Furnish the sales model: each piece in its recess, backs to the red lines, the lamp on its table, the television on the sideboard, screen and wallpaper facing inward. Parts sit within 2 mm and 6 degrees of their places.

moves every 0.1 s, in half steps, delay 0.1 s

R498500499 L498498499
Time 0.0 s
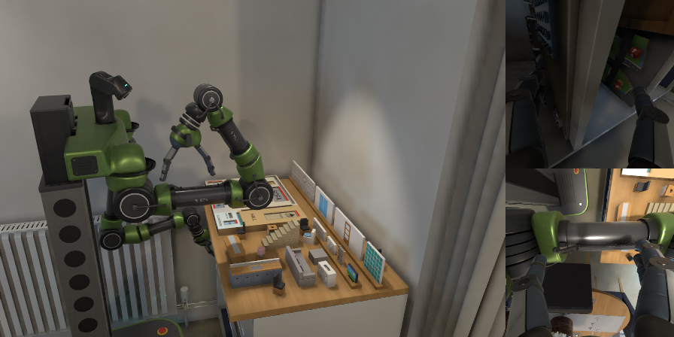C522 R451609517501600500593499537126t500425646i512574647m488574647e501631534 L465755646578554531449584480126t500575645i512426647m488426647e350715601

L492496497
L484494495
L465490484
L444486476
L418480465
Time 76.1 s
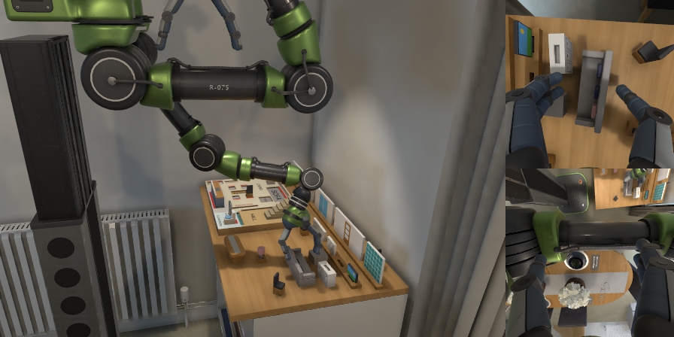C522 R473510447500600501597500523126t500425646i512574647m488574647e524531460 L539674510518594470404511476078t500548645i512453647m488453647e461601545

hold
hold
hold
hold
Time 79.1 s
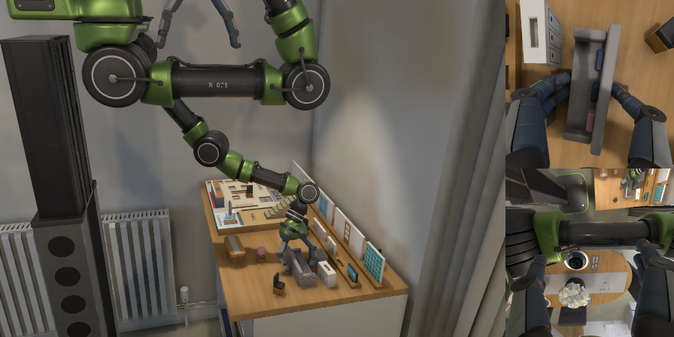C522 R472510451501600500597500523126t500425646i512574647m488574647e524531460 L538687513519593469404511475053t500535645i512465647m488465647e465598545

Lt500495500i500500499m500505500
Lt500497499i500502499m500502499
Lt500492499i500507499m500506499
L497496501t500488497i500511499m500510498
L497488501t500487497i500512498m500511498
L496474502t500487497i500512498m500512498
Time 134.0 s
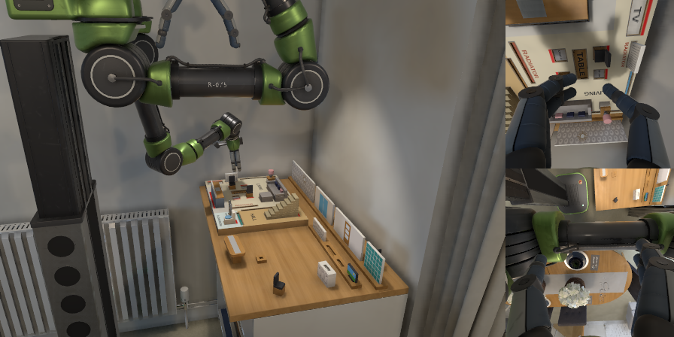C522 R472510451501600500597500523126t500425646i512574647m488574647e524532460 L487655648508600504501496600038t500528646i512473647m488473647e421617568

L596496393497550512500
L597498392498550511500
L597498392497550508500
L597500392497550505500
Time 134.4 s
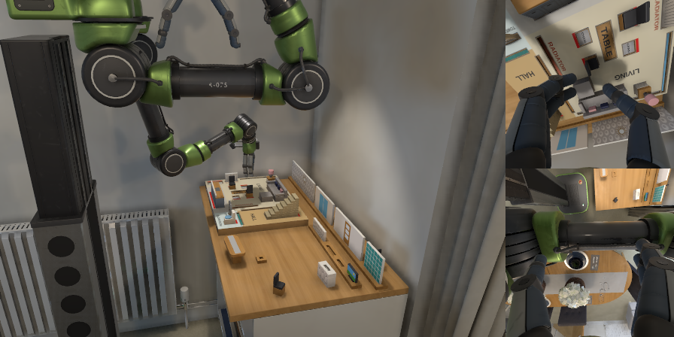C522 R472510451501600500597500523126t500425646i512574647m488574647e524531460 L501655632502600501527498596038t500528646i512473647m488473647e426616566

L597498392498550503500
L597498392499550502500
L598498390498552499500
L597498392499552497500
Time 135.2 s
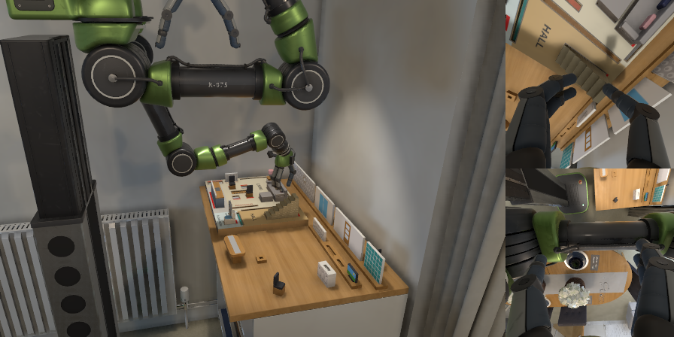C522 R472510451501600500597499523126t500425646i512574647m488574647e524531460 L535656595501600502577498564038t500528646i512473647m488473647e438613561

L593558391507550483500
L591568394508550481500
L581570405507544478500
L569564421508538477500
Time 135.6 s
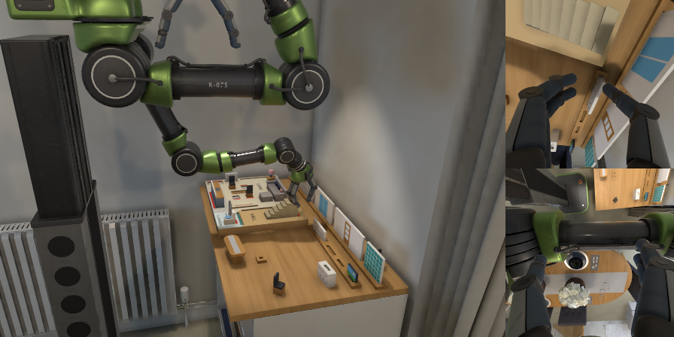C522 R472510451501600500597499523126t500425646i512574647m488574647e524531460 L552666577510599504592489538038t500528646i512473647m488473647e444611557

L549548444507526478500
L530532462505518482500
L514516483
hold
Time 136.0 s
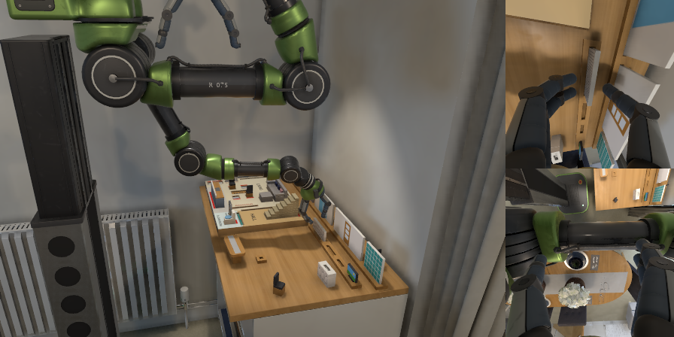C522 R472510451501600500597500523126t500425646i512574647m488574647e524531460 L561674567522597506595477523038t500528646i512473647m488473647e446611555

hold
hold
hold
hold
hold
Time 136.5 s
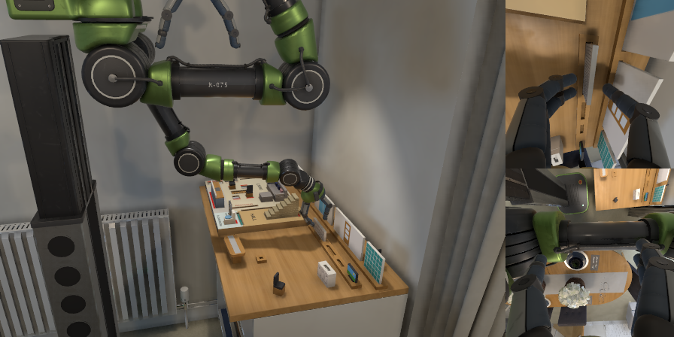C522 R472510451501600500597500523126t500425646i512574647m488574647e524531460 L561675567524597505594476522038t500528646i512473647m488473647e446611555

L496498502
hold
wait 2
L498510499501502498500
L498520499
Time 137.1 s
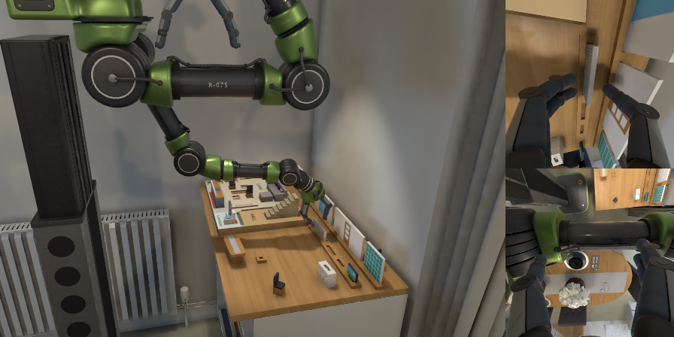C522 R472510451501600500597499523126t500425646i512574647m488574647e524531460 L561675567524597505594476522038t500528646i512473647m488473647e445611555

L498532499
L498536499
L498534499
L498528499
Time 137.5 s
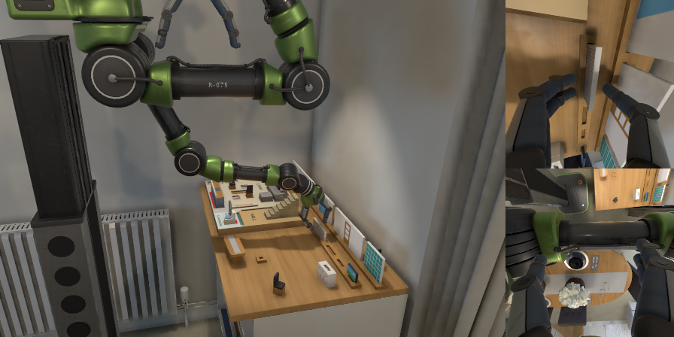C522 R472510451501600500597499523126t500425646i512574647m488574647e524531460 L561680567524597506594475522038t500528646i512473647m488473647e447610555

L497518501
L497512501
L497506501
hold
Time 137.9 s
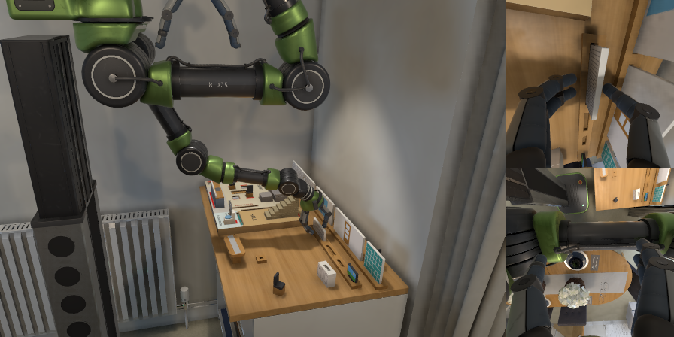C522 R472510451501600500597500523126t500425646i512574647m488574647e524531460 L561684567524597506594475522038t500528646i512473647m488473647e448610556

hold
hold
Lt500493500i500504501m500504501
Li500509498m500509498
Lt500493500i500509498m500509498
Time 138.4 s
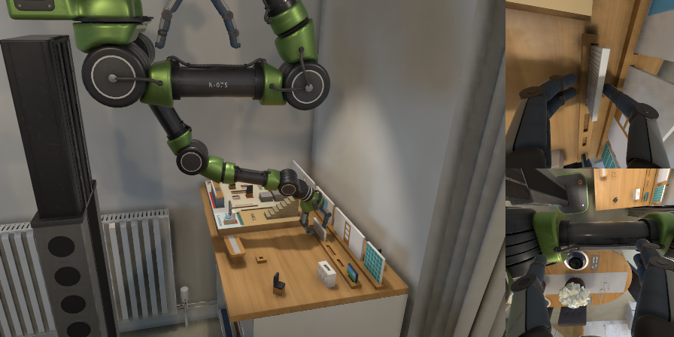C522 R472510451501600500597499523126t500425646i512574647m488574647e524531460 L561684567524597506594475522030t500523646i512476647m488476647e448610556

Lt500494500i500509497m500509497
Li500509497m500509497
Li500509497m500509497
Li500509497m500509497
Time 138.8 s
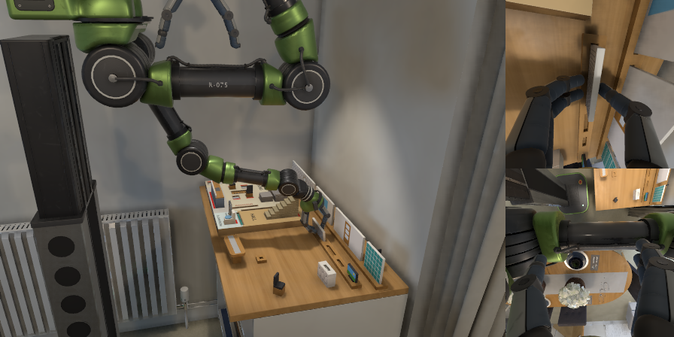C522 R472510451501600500597499523126t500425646i512574647m488574647e524531460 L561684567524597506594475522013t500518646i512487643m488487643e448610556

Li500509496m500509496
Li500509496m500509496
Li500508496m500508496
Li500508496m500508496
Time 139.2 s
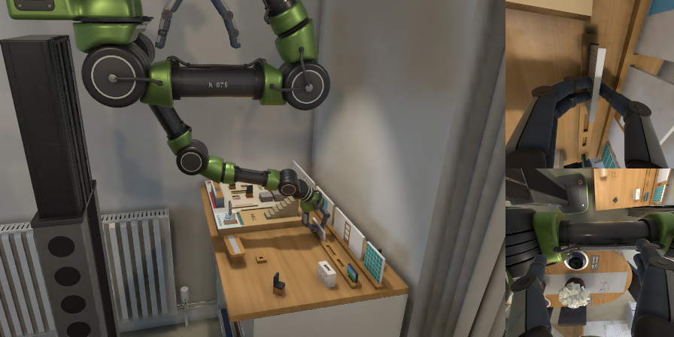C522 R472510451501600500597500523126t500425646i512574647m488574647e524531460 L561684567524597506594475522005t500519646i512496640m488496640e448610556

Lt500498499i500508495m500508495
Lt500496498i500508495m500508495
L497496501t500493497i500508495m500508495
L497488501t500489496i500508495m500508495
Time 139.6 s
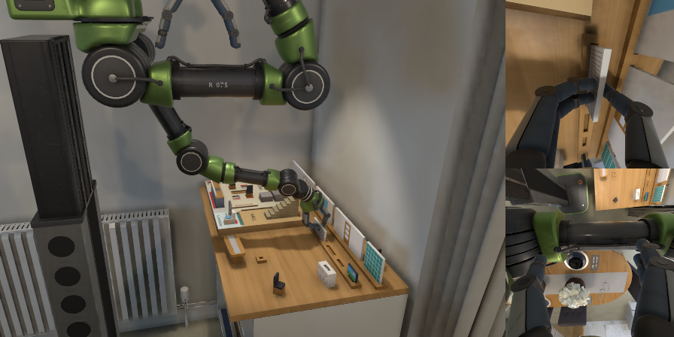C522 R472510451501600500597500523126t500425646i512574647m488574647e524531460 L561684567524597506594475522003t500521646i512501637m488501637e448610556

L496474499t500488496
L489452502501494498500
L475430505500488500500
L452414514501474498500
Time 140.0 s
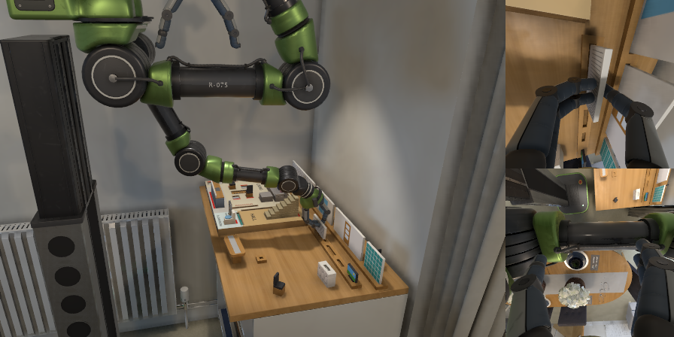C522 R472510451500600500597500523126t500425646i512574647m488574647e524531460 L559676567524597507593475525003t500521646i512501637m488501637e444611555

L429406525501460498500
L404406537501444498500
L386408547501432498500
L375426557501424498500
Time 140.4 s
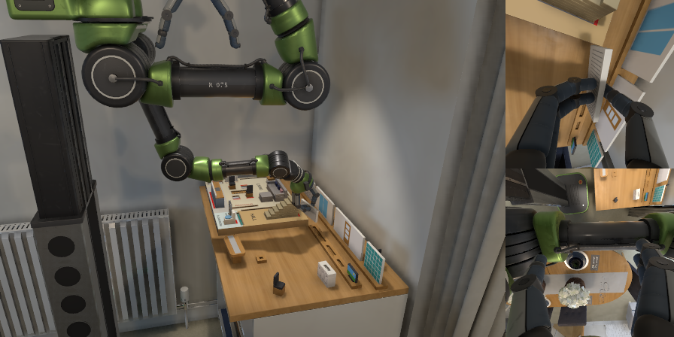C522 R472510451501600500597500523126t500425646i512574647m488574647e524531460 L543660574522596515580473554003t500521646i512501637m488501637e432616554

L373448563501420498500
L374476568503420499500
L378500573503418499500
L379524579504418501500
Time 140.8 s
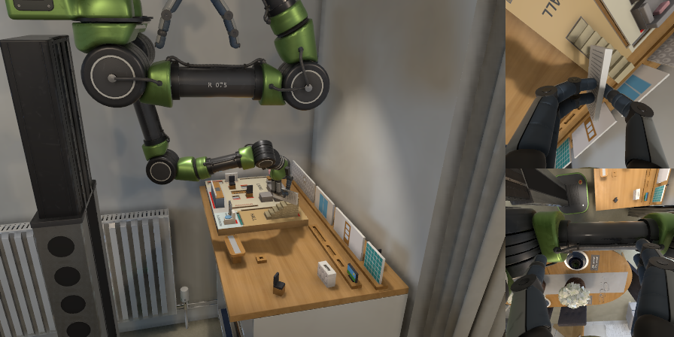C522 R472510451501600500597500523126t500425646i512574647m488574647e524531460 L524656584516596523552472581003t500521646i512501637m488501637e421618554

L381544583504418501500
L384560586504420501500
L390572588504422501500
L403574582503430502500
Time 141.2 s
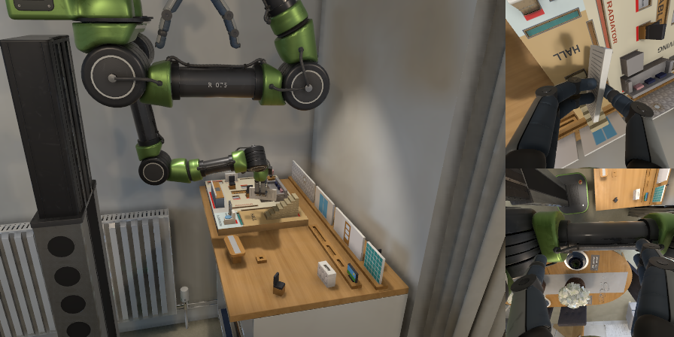C522 R472510451501600500597500523126t500425646i512574647m488574647e524531460 L505665598504596529509471595003t500521646i512501637m488501637e415619555

L420566572503440502500
L442548555503456502500
L462532537502470501500
L480518520502484501500
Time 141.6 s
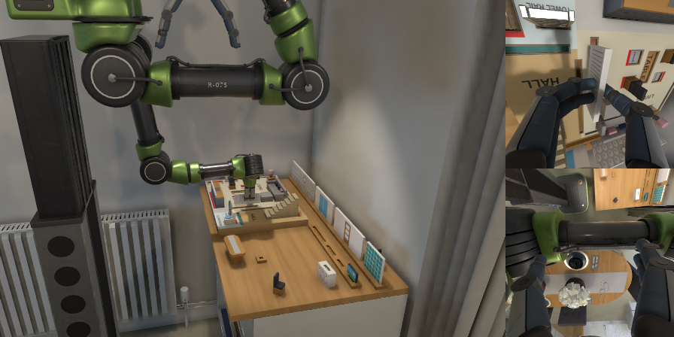C522 R472510451501600500597499523126t500425646i512574647m488574647e524531460 L493674609494595530482469593003t500521646i512501637m488501637e416619556

hold
hold
hold
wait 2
L498498499
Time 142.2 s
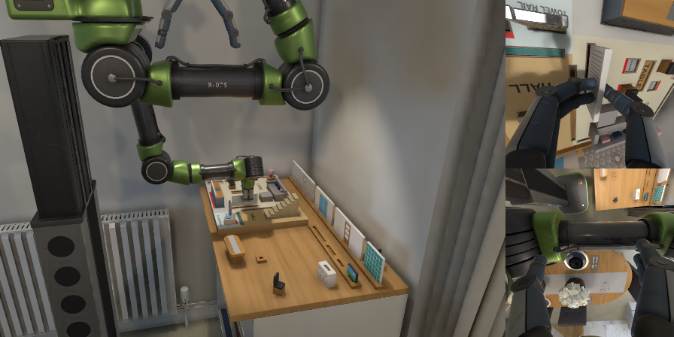C522 R472510451501600500597499523126t500425646i512574647m488574647e524531460 L492675610493595530479469593003t500521646i512501637m488501637e416619556

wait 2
L500504500
L499510502500498500500
L499514502
L499514502
L500512500
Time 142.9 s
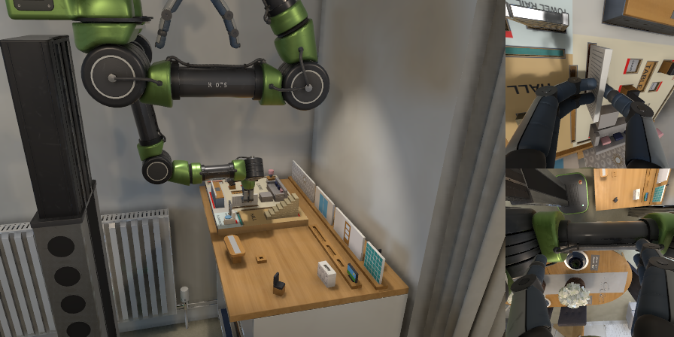C522 R472510451501600500597499523126t500425646i512574647m488574647e524531460 L492677610492595530478469592003t500521646i512501637m488501637e417619556

L498512499
L498512499
L498510499
hold
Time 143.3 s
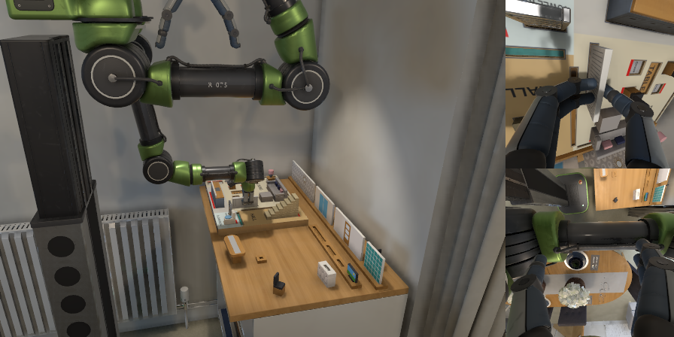C522 R472510451501600500597500523126t500425646i512574647m488574647e524531460 L493679610492595530478469592003t500521646i512501637m488501637e418619556

hold
L498500499
L498500499498500499500
hold
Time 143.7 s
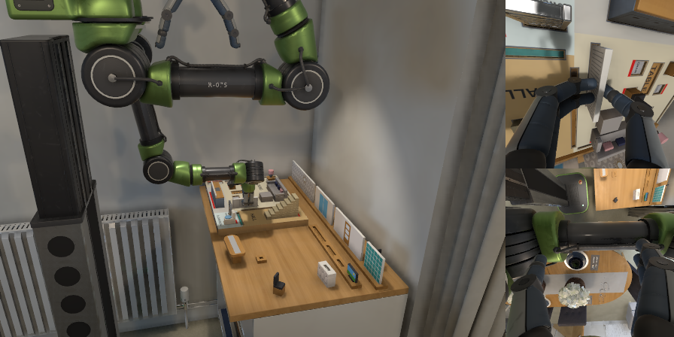C522 R472510451501600500597499523126t500425646i512574647m488574647e524531460 L493680610492595530478469592003t500521646i512501637m488501637e418619556

hold
L497498501t500497500i500505497m500505498
L497494501t500499500i500502499m500502499
L498492499t500501500i500499500m500499500
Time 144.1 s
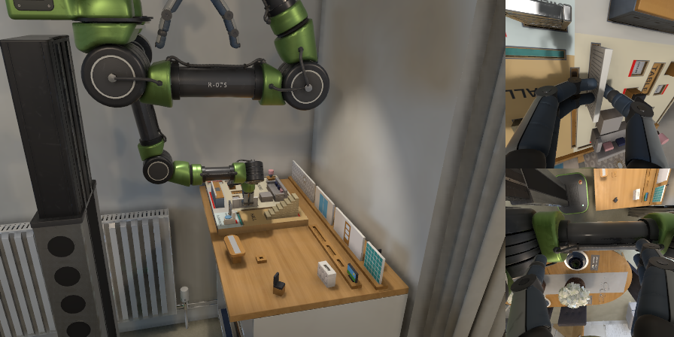C522 R472510451501600500597499523126t500425646i512574647m488574647e524531460 L493680610493595530478469593003t500522646i512501636m488501637e417619556

L498490499t500501499i500497500m500497500
L498486499t500502499i500496501m500496501
L500480500t500504500i500495501m500495501
L507458497496504499500t500507500i500484506m500484506
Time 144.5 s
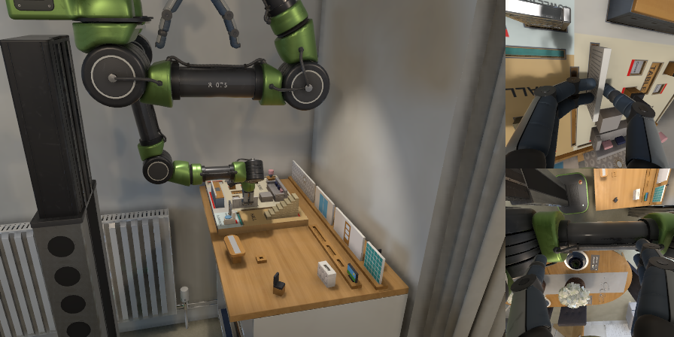C522 R472510451501600500597500523126t500425646i512574647m488574647e524531460 L493678610493595530478469593008t500524646i512498637m488498637e417619556

L519434493489510498500t500504500i500481508m500481508
L543414482482520495500i500482507m500482507
L566406472476530494500i500487504m500488504
L594402459472542496500i500492502m500492502
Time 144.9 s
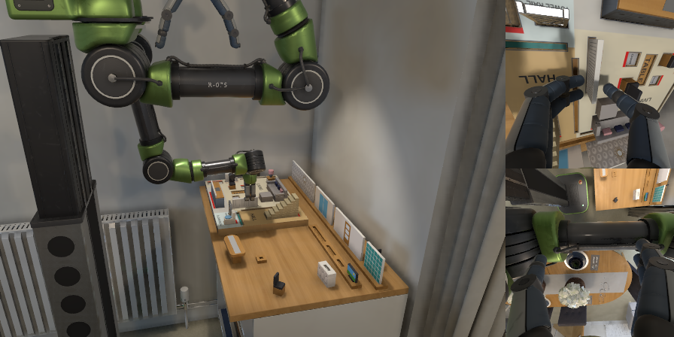C522 R472510451501600500597499523126t500425646i512574647m488574647e524531460 L499665607497598522487478597033t500529646i512478645m488478645e419618557

L612400449472552499500
L625400441476558501500
L628400433479560503500
L627402430483562503500
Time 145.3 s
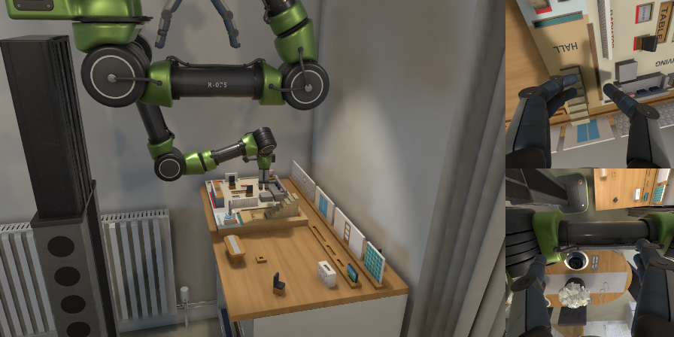C522 R472510451501600500597499523126t500425646i512574647m488574647e524531460 L517651599501600508514492599037t500529646i512474646m488474646e433615559

L625400426488562504500
L623402425492562502500
L622404420496560499500
L620420418499560497500
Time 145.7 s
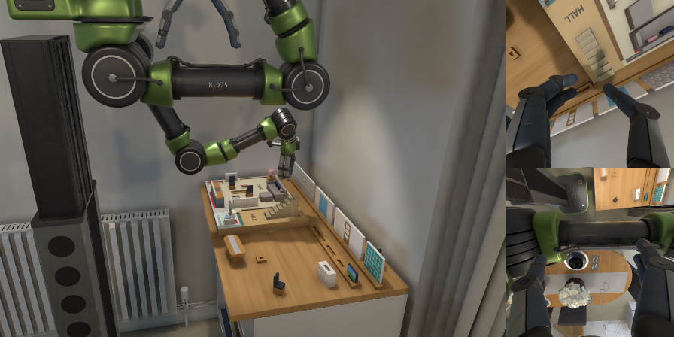C522 R472510451501600500597499523126t500425646i512574647m488574647e524531460 L538634586500600501548499588038t500529646i512474646m488474646e451608559

L618438415502560494500
L615462412505560489500
L613480411505560484500
L610494409504560479500
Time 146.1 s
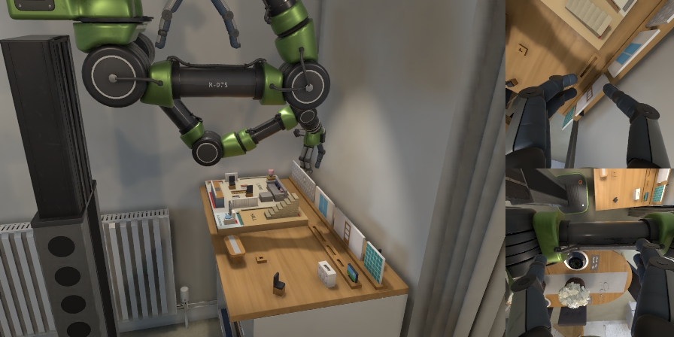C522 R472510451501600500597499523126t500425646i512574647m488574647e524531460 L559624572503600502576496565038t500529646i512474646m488474646e464600555

L604498410502558475500
L592500417500552474500
L576500431498544475500
L554502447496532476500
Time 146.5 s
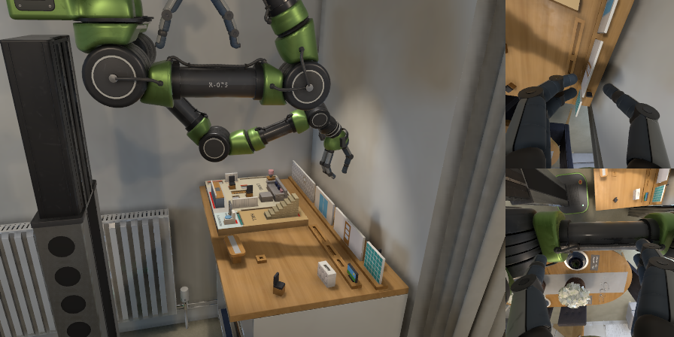C522 R472510451501600500597499523126t500425646i512574647m488574647e524531460 L577624556516599501592485536038t500529646i512474646m488474646e469595552

L534502467496522481500
L514502483497512486500
hold
hold
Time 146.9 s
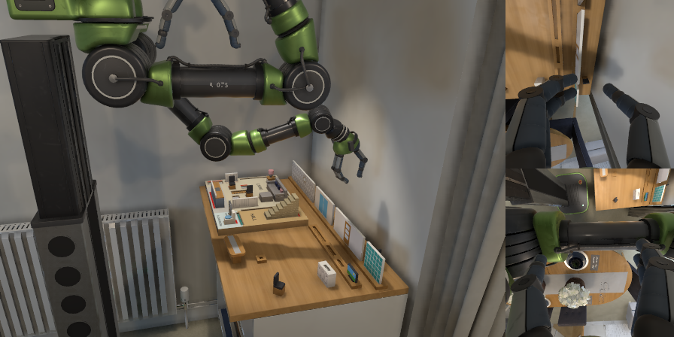C522 R472510451501600500597499523126t500425646i512574647m488574647e524531460 L584624550526597496594476524038t500529646i512474646m488474646e468596551

L497498501
hold
R497500501
R497506501e499512502 L497504501e504504501
R497518501e499524502 L497516501e504516501
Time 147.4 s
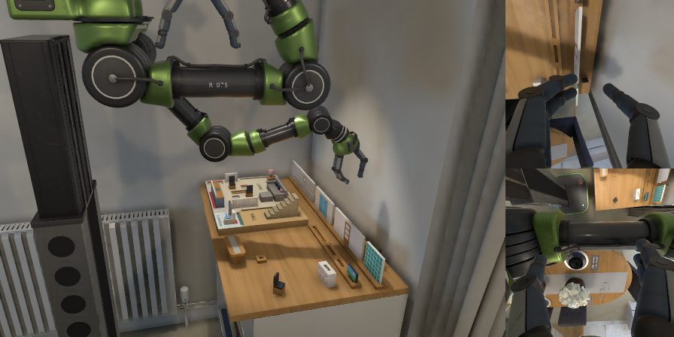C522 R472510451500600500597500523126t500425646i512574647m488574647e524531460 L584624550527596496594475524038t500529646i512474646m488474646e468596551

R496534502e499540502 L497532501e504532501
R497548501e499554502 L497548501e504544501
R497560501e499566502 L497562501e502552501
R497564501e498570499 L497566501e502554501
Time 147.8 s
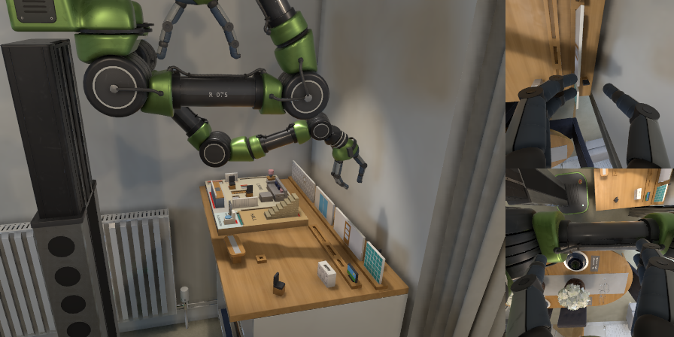C522 R472517451501600500597500523126t500425646i512574647m488574647e524539460 L584632550527596496594475524038t500529646i512474646m488474646e468603551

R496560499e499566502 L497560501e502552501
R494556501e499560502 L497552501e503550502
R494552501e499558502 L497550501e504550501
R496552502e499558502 L497550501e504550501
